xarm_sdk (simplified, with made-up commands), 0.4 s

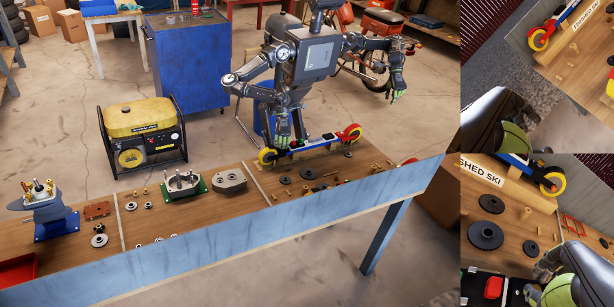R 425 -357 111, 2 1 -100, 93 -37 2, 12, tips 23 40 121, 21 66 125, 4 67 125, -13 65 121, -28 66 110. L 402 288 223, 0 -1 -100, -96 27 0, 23, tips 15 -21 125, 15 -73 126, 6 -43 74, -10 -40 66, -21 -39 59. Base. Camera 1495 -1087 1089, -71 29 -64, 37 93 1
right.set_servo_cartesian([424.7, -356.8, 110.8, 179.0, -0.9, 68.3])
right.set_gripper_position(107)
right.move_thumb(22.5, 39.5, 121.2)
right.move_index(21.1, 65.9, 125.2)
right.move_middle(3.8, 67.3, 125.2)
right.move_ring(-12.6, 64.7, 121.0)
right.move_little(-28.0, 66.1, 109.6)
left.set_servo_cartesian([401.8, 288.1, 223.5, -179.7, -0.6, -105.4])
left.set_gripper_position(200)
left.move_thumb(15.0, -20.7, 124.6)
left.move_index(15.5, -73.1, 125.7)
left.move_middle(6.4, -43.5, 74.1)
left.move_ring(-10.0, -39.7, 65.6)
left.move_little(-21.2, -38.9, 59.3)
base.move(0.0, 0.0, 0.0)

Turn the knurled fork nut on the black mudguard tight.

right.set_servo_cartesian([419.9, -359.8, 107.8, 179.7, -0.4, 70.2])
right.set_gripper_position(275)
right.move_thumb(14.5, 23.7, 124.4)
right.move_index(21.0, 67.4, 125.3)
right.move_middle(4.0, 69.2, 125.2)
right.move_ring(-12.6, 68.8, 121.7)
right.move_little(-27.3, 70.6, 109.7)
left.set_servo_cartesian([401.5, 287.0, 223.8, -179.7, -0.5, -105.5])
left.set_gripper_position(198)
left.move_thumb(15.1, -20.9, 124.6)
left.move_index(14.9, -73.0, 125.7)
left.move_middle(6.4, -43.5, 74.2)
left.move_ring(-10.0, -39.8, 65.8)
left.move_little(-20.9, -39.0, 58.9)
base.move(0.1, 0.1, 0.0)
